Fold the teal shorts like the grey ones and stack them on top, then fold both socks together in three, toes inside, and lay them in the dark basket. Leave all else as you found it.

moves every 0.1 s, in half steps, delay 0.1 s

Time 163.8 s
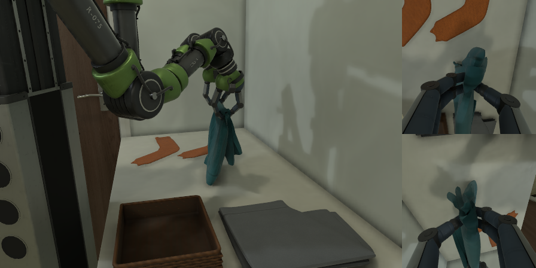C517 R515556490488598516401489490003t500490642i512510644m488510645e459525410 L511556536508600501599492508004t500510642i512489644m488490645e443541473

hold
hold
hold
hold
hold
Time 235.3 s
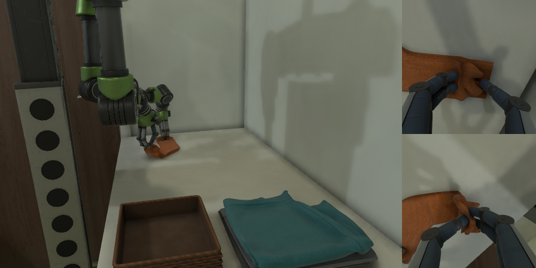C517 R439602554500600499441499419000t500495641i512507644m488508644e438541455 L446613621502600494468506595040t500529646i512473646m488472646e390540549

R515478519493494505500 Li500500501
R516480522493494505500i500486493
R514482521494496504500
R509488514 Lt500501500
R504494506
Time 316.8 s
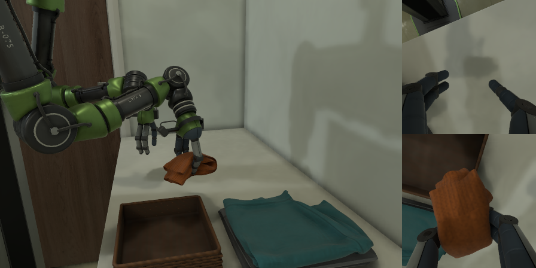C517 R487581442500600500445500584014t500484646i512514647m488514647e414539400 L448586504500600500524500597072t500545646i512456646m488456647e359536501

B499499496
B498498494
B498496491
B497495488
B497494486
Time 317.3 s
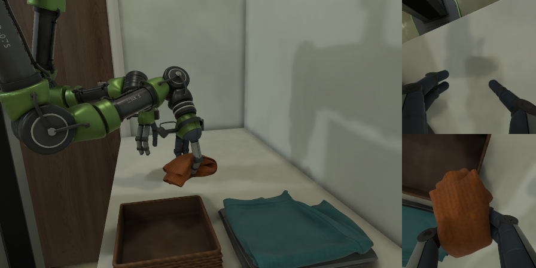C517 R486581439500600499447501585013t500484646i512514647m488514647e413539398 L449586503500600500526501597072t500545646i512456646m488456647e360536500

B496494485
B496494484
B496494483
B496494483
B496494483
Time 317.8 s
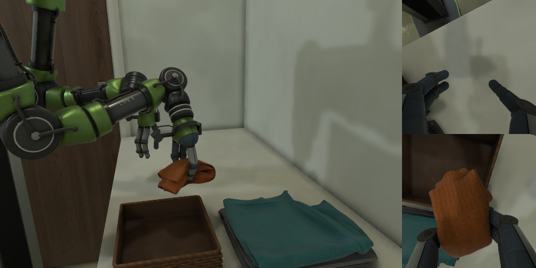C517 R485581429500600500452500588013t500484646i512514647m488514647e409539393 L451586495500600500531500595072t500545646i512456646m488456647e361536498

B496494485
B497495486
B497496488
B498497491
B499497494
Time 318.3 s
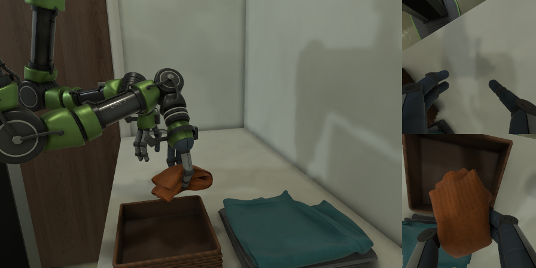C517 R482581420500600500457500590013t500484646i512514647m488514647e405539388 L452586487500600500537500593072t500545646i512456646m488456647e363536495

hold
hold
hold
hold
hold
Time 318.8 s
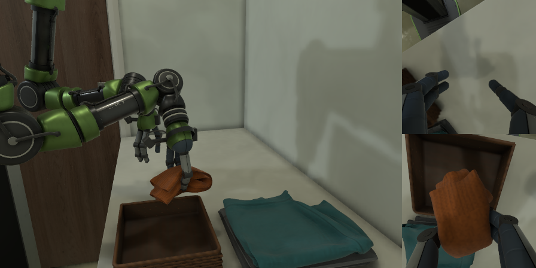C517 R482581418500600500458500591013t500484646i512514647m488514647e404539387 L452586486500600500538500593072t500545646i512456646m488456647e363536495

hold
hold
R497498496500496500500
R496500495500494500500
R494500495500490500500
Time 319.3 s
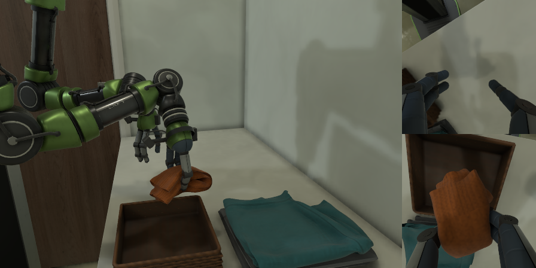C517 R482581418500600500457500590013t500484646i512514647m488514647e404539387 L452586486500600500538500593072t500545646i512456646m488456647e363536495

R494500495500490500500
R494498495500490500500
R495500493500488500500
R495500493500488500500
R495500493501486498500
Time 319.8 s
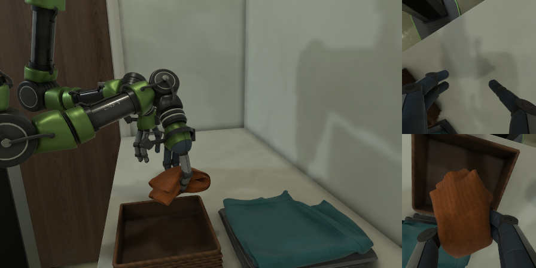C517 R481581417500600499451500587013t500484646i512514647m488514647e402539385 L452586486500600500538500593072t500545646i512456646m488456647e363536495

R492500494501486498500
R490502493500484500500
R491502491500482500500
R493502492500480500500
R491502491500480500500
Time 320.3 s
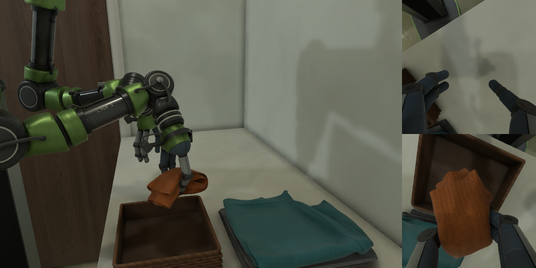C517 R480582416500600500439500580013t500484646i512514647m488514647e398540383 L452586486500600500538500593072t500545646i512456646m488456647e363536495

R491504491500478500500
R489504490500478500500
R490504488501476498500
R490506488501474498500
R490504488501474498500
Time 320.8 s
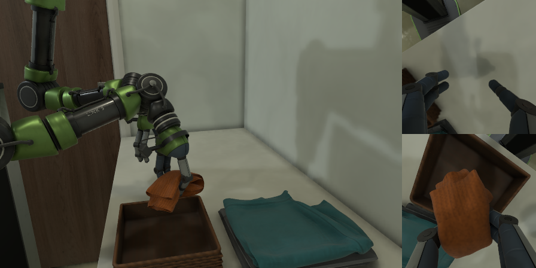C517 R478583414500600500427500568013t500484646i512514647m488514647e394540380 L452586486500600500538500593072t500545646i512456646m488456647e363536495

R489506490500472500500
R489506490500472500500
R489506490500472500500
R489506490500472500500
R489506490500472500500
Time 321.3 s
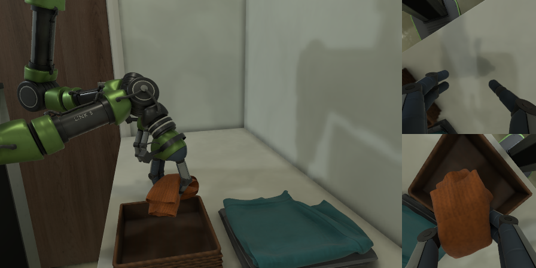C517 R476585411500600500414500551013t500484646i512514647m488514647e389541376 L452586486500600500538500593072t500545646i512456646m488456647e363536495

R489508490500472500500
R489508490500472500500
R489510490500474500500
R489510490501474498500
R490510493503474499500
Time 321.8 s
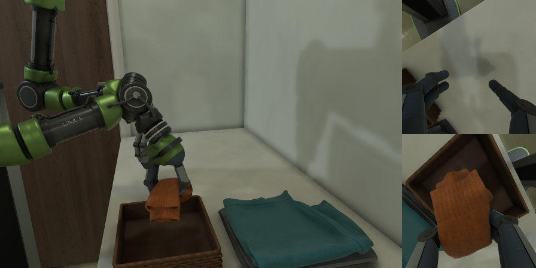C517 R474587409500600500405500532013t500484646i512514647m488514647e383541373 L452586486500600500538500593072t500545646i512456646m488456647e363536495

R490512493500476500500
R492514494500478500500
R494516495500480500500
R496518495500480500500
R495522497500482500500
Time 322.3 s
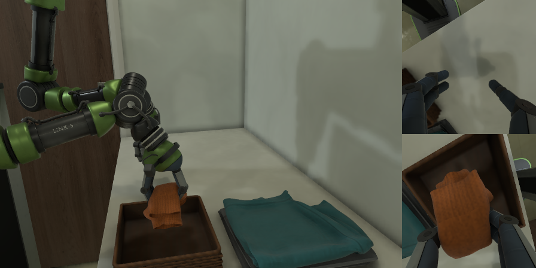C517 R473590408500600500401500514013t500484646i512514647m488514647e379540371 L452586486500600500538500593072t500545646i512456646m488456647e363536495

R495528497500486500500
R495536497500488500500
R495542497501490498500
R496542498501492498500
R498540499
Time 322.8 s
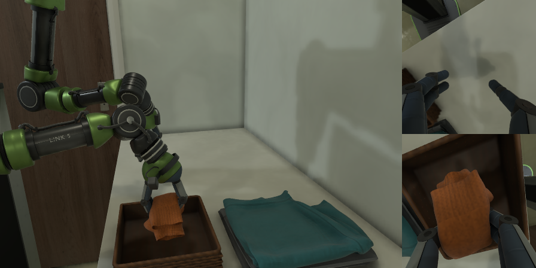C517 R472597408500600500400500504013t500484646i512514647m488514647e377540370 L452586486500600500538500593072t500545646i512456646m488456647e363536495

R500534500
R498532499500498500500
R498528499
R498526499
hold
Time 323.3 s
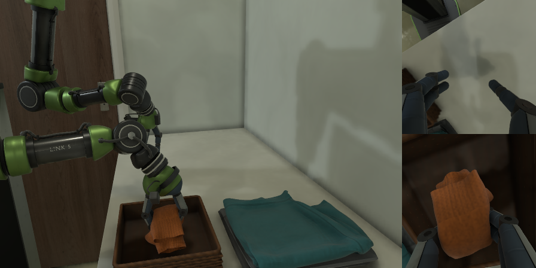C517 R472605407500600500400500502013t500484646i512514647m488514647e377540370 L452586486500600500538500593072t500545646i512456646m488456647e363536495

R498508499
hold
hold
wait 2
R499502502
R499504502
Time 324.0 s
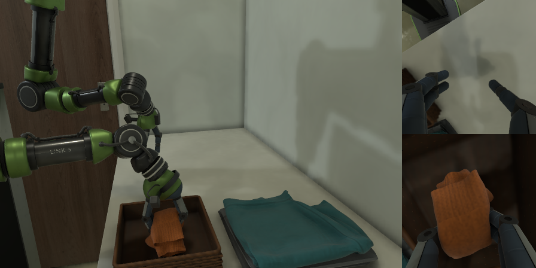C517 R472607407500600500400500502013t500484646i512514647m488514647e377540371 L452586486500600500538500593072t500545646i512456646m488456647e363536495

R499508502
R500508500
R500508500
R498508499
R498510499
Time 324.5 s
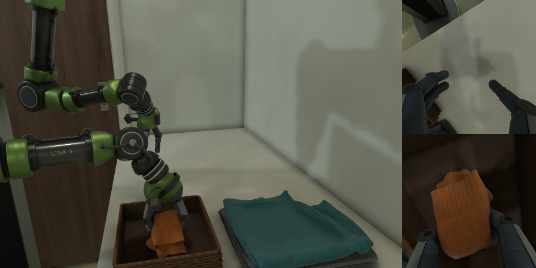C517 R472609408500600500400500502013t500484646i512514647m488514647e378540371 L452586486500600500538500593072t500545646i512456646m488456647e363536495

R497510501
R497508501
R498508499
R498508499
R498510499
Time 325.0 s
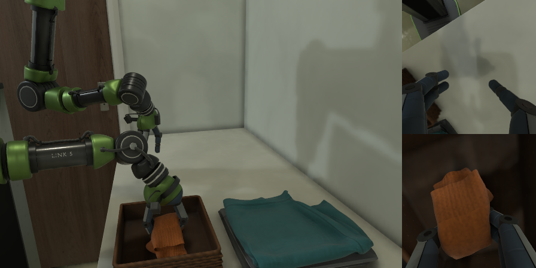C517 R472611408500600500400500502013t500484646i512514647m488514647e378540371 L452586486500600500538500593072t500545646i512456646m488456647e363536495

R500510500
R500510500
R500508500
R498498499
hold
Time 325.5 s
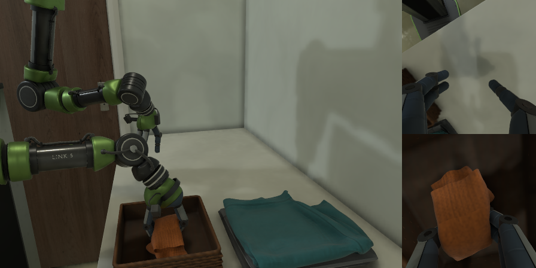C517 R472612408500600500400500502012t500485645i512514646m488514647e378540371 L452586486500600500538500593072t500545646i512456646m488456647e363536495

hold
hold
hold
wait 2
R500500500500502500500t500498500i500502500m500502500
Rt500494500i500506500m500506500
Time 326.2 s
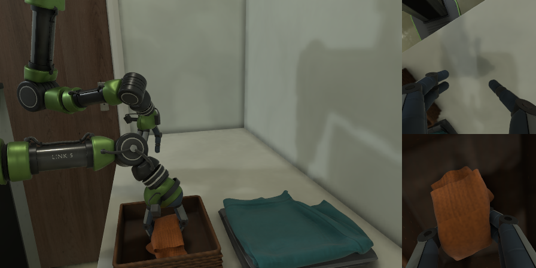C517 R472612408500600500400500502012t500484646i512514646m488514647e378540371 L452586486500600500538500593072t500545646i512456646m488456647e363536495

Rt500493500i500507500m500507500
Rt500494500i500506500
Rt500496500
Rt500497500
Rt500495500i500503500m500503500
hold
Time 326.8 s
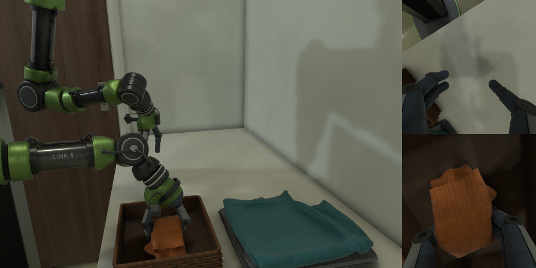C517 R472612408500600500400500503027t500477645i512521646m488521647e378540371 L452586486500600500538500593072t500545646i512456646m488456647e363536495

Rt500495500i500505500m500505500
Rt500498500
hold
R497498501
Rt500498500i500503500m500504500
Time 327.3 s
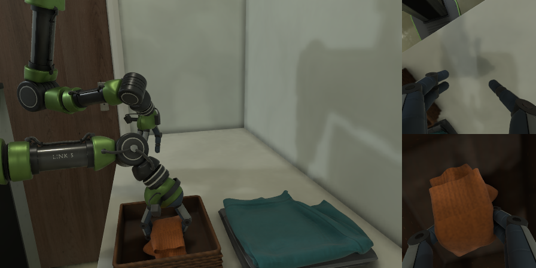C517 R472612408500600500400500503037t500472646i512526646m488526647e378540371 L452586486500600500538500593072t500545646i512456646m488456647e363536495

Ri500503500m500503500
R498500499
hold
Rt500497500i500503500m500503500
hold
hold
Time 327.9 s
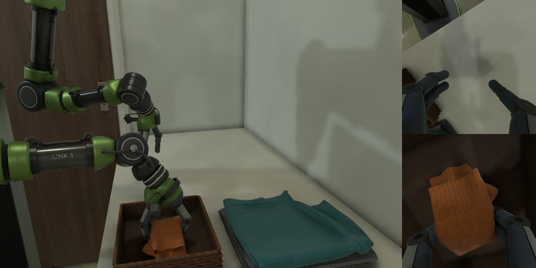C517 R472612408500600500400500503044t500469646i512530647m488530647e378540371 L452586486500600500538500593072t500545646i512456646m488456647e363536495

hold
Rt500497500i500504500m500504500
Ri500503500m500503500
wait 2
Rt500497500i500504500m500504500
Rt500497500
Ri500503500m500503500
hold
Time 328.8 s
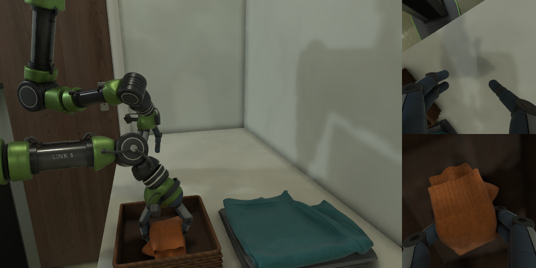C517 R472612408500600500400500503055t500463645i512536646m488536647e378540371 L452586486500600500538500593072t500545646i512456646m488456647e363536495

Rt500496500i500503500m500503500
hold
Rt500497500
hold
Rt500497500i500504500m500504500
hold
Ri500503500m500503500
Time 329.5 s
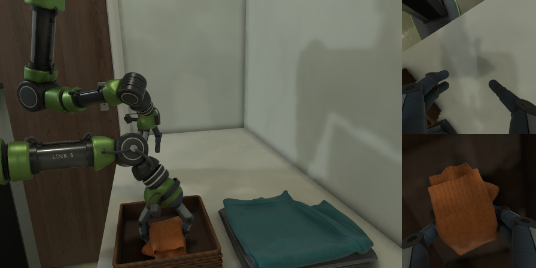C517 R472612408500600500400500503065t500458645i512540646m488540647e378540371 L452586486500600500538500593072t500545646i512456646m488456647e363536495

hold
Rt500497500i500503500m500503500
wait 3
Rt500497500i500503500m500504500
Ri500503500
Rm500503500
hold
Rt500497500i500504500m500503500
Rt500497500
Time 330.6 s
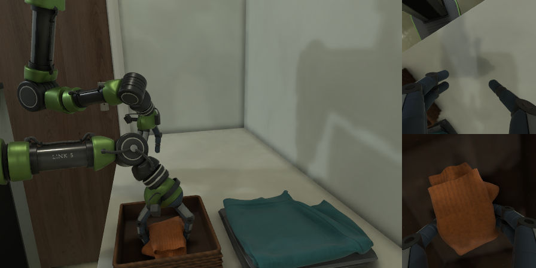C517 R472612408500600500400500503078t500452645i512547646m488547647e378540371 L452586486500600500538500593072t500545646i512456646m488456647e363536495

Ri500503500
R498498499
Rt500497500i500503500m500503500
Rt500497500
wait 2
Rt500497500i500503500m500504500
Rt500497500
Rm500503500
hold
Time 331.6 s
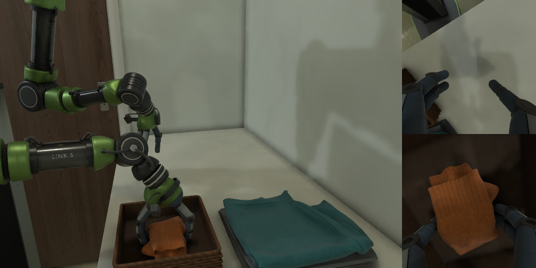C517 R472612408500600500400500503091t500446646i512554647m488554647e378540371 L452586486500600500538500593072t500545646i512456646m488456647e363536495

Rt500497500i500504500m500503500
Rt500497500
Ri500503500
hold
Rt500497500i500503500m500503500
Rt500497500
hold
hold
Rt500497500i500503500m500503500
Rt500497500
hold
hold
Rt500497500i500503500m500504500
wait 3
